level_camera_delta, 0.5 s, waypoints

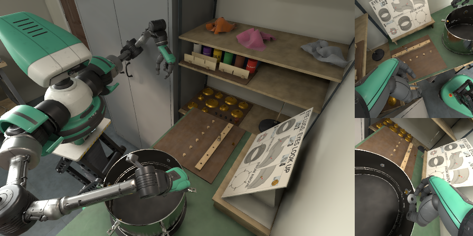R -14 632 326, -3 100 1, 73 2 68, 11, tips 17 28 107, 18 64 108, 6 44 67, -10 42 60, -22 40 54. L -76 497 859, -33 94 -9, -83 -24 51, 17, tips 15 -25 125, 16 -69 125, 7 -44 74, -10 -40 66, -21 -39 60. Base. Camera 833, 0 68 73, 100 0 0

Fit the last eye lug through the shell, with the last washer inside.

R482498540524556529497t500501499i501497499m500500501r500500500l500500500 L614564439503505486499t500500500i500500500m500500500l500500500 B500500500
